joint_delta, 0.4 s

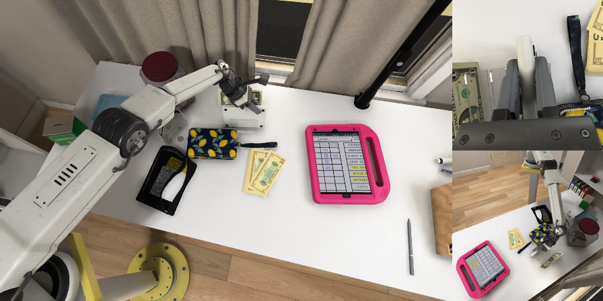R joints -27 88 33 -48 57 -94, 756 193 102, 45 -47 -76, -58 -80 15, 13. Camera 471 -151 783, 16 37 -92, 85 -53 -6

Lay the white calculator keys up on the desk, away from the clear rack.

R500438556506496500487
